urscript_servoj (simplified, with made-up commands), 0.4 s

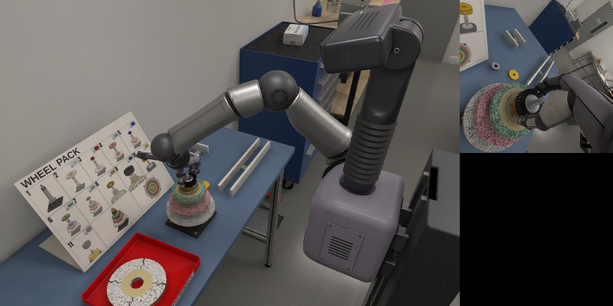R joints 139 -13 27 82 -40 -80 135, 499 -40 171, 0 1 -100, 2 -100 -1, 44, tips 13 10 105, 20 67 105, 5 66 105, -9 36 47. Torso joints 725. Base. Camera 38 558 806, 38 -71 -59, -88 -47 0
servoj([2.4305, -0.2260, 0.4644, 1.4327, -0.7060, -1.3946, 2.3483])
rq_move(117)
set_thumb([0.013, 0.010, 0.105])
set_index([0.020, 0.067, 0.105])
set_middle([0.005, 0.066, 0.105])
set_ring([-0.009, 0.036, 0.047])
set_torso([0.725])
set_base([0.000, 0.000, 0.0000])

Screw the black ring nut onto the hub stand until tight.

servoj([2.4925, -0.1873, 0.5035, 1.5619, -0.8342, -1.2612, 2.2369])
rq_move(100)
set_thumb([0.013, 0.007, 0.105])
set_index([0.020, 0.071, 0.105])
set_middle([0.004, 0.070, 0.105])
set_base([0.000, 0.000, 0.0001])
